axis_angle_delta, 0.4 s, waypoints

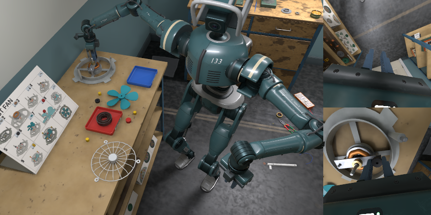R 220 -724 67, 0 0 -100, -72 -69 0, 25. L 429 365 149, 0 0 -100, 20 98 0, 20. Base. Camera 911 471 1065, -49 -45 -75, -66 75 -2

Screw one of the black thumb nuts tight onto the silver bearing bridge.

right position: -0.1 0.1 0.0; rotation: -0.01 0.00 -1.00 51.8; gripper: 0.0
left position: 0.0 0.0 0.0
base: 0.0 0.0 0.0
